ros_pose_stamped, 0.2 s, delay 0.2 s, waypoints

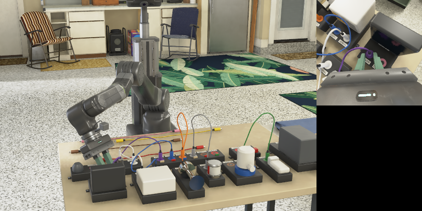R 755 -355 57, 42 36 -83, 64 -77 0, 24. Base. Camera 2094 -545 710, -92 25 -30, 27 96 -1
pose: {position: {x: 0.7547, y: -0.3546, z: 0.0571}, orientation: {x: -0.901, y: -0.324, z: -0.272, w: 0.101}}
gripper: {position: 0.0243}
base: {forward: 0.0000, left: 0.0000, turn_left: 0.000}

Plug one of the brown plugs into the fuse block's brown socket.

pose: {position: {x: 0.6978, y: -0.3796, z: 0.0897}, orientation: {x: -0.900, y: -0.409, z: -0.140, w: 0.065}}
base: {forward: 0.0000, left: -0.0004, turn_left: 0.000}
